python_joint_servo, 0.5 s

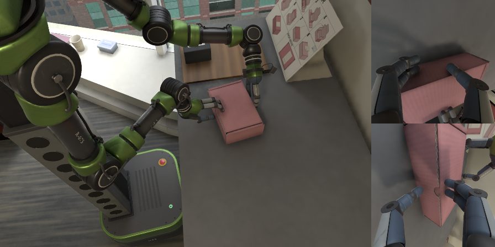R joints -40 -12 105 -7 -83 37, 447 -18 860, 79 4 -62, 61 4 79, 42, tips 0 -28 145, 12 30 147, -12 31 148. L joints -7 31 46 61 -84 79, 611 9 852, -5 -34 -94, -13 -93 34, 53, tips 0 36 146, 12 -34 147, -12 -34 147. Torso joints 708. Base. Camera 305 -640 1789, 2 55 -84, 97 -21 -11
right.servo_j([-0.701, -0.206, 1.825, -0.130, -1.452, 0.648])
right.gripper.move(0.042)
right.move_thumb(0.000, -0.028, 0.145)
right.move_index(0.012, 0.030, 0.147)
right.move_middle(-0.012, 0.031, 0.148)
left.servo_j([-0.127, 0.549, 0.804, 1.057, -1.474, 1.371])
left.gripper.move(0.053)
left.move_thumb(0.000, 0.036, 0.146)
left.move_index(0.012, -0.034, 0.147)
left.move_middle(-0.012, -0.034, 0.147)
torso.move(0.708)
base.move(0.000, 0.000, 0.000)

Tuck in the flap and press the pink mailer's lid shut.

right.servo_j([-0.700, -0.204, 1.800, -0.128, -1.430, 0.650])
right.gripper.move(0.038)
right.move_thumb(0.000, -0.029, 0.145)
right.move_index(0.012, 0.026, 0.146)
right.move_middle(-0.012, 0.027, 0.146)
left.servo_j([-0.127, 0.550, 0.803, 1.057, -1.474, 1.371])
left.move_thumb(0.000, 0.037, 0.146)
